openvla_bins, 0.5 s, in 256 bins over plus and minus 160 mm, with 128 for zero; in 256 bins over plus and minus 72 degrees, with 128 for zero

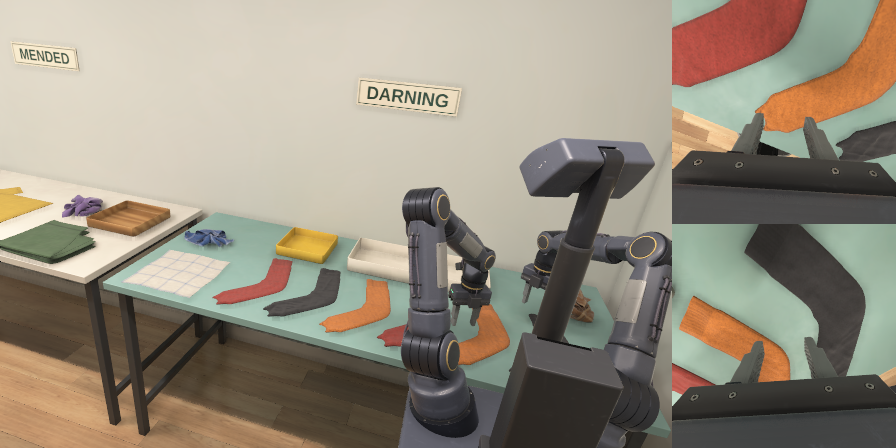R 644 259 1377, -8 92 39, 60 35 -71, 50. L 389 297 1293, -8 91 40, 99 4 11, 50. Base. Camera 861, 8 -92 -40

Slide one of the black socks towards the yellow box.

158 144 159 126 155 140 116 186 158 114 129 112 121 115 128 128 128
